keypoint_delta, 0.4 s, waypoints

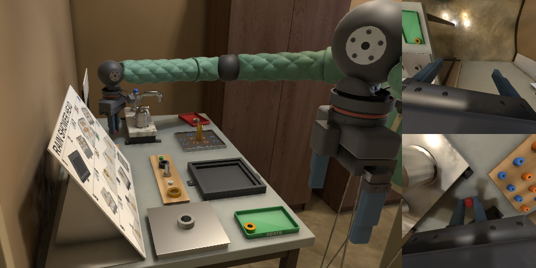R -298 448 1095, 0 100 1, -26 1 -97, 20. L 192 241 362, 0 100 0, 9 0 -100, 110. Base. Camera 493, 2 38 92, 100 -5 0

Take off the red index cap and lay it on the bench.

R501529499494501481504500519 L500500500500499500500499500 B500500500
